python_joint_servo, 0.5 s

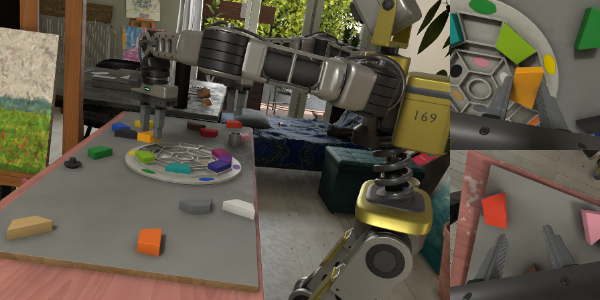R joints 102 46 -104 92 98 -84 -8, 486 -234 982, 0 0 -100, -80 60 0, 48. L joints 99 37 -102 77 99 -86 -63, 531 216 982, -1 0 -100, 97 -23 -1, 33. Torso joints 418. Base. Camera 0 1116 1266, 33 -90 -29, -92 -38 12
right.servo_j([1.788, 0.798, -1.816, 1.602, 1.718, -1.474, -0.146])
right.gripper.move(0.048)
left.servo_j([1.734, 0.639, -1.773, 1.349, 1.724, -1.504, -1.107])
left.gripper.move(0.033)
torso.move(0.418)
base.move(0.000, 0.000, 0.000)

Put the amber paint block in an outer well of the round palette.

right.servo_j([1.764, 0.854, -1.854, 1.503, 1.701, -1.444, -0.078])
left.servo_j([1.684, 0.489, -1.762, 1.241, 1.709, -1.479, -1.016])
left.gripper.move(0.031)
torso.move(0.420)
